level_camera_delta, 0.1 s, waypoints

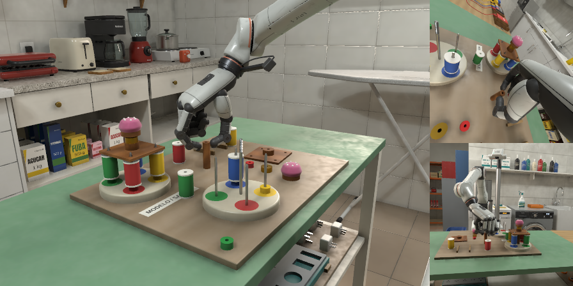R -30 280 840, 0 100 0, -92 0 -40, 10, tips 25 43 154, 26 87 157, 9 62 105, -14 57 94, -30 55 84. Camera 339, -1 30 95, 100 2 0

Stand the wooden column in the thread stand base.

R500502500500500500491t500506500i501492500m500500499r500500500l500500499
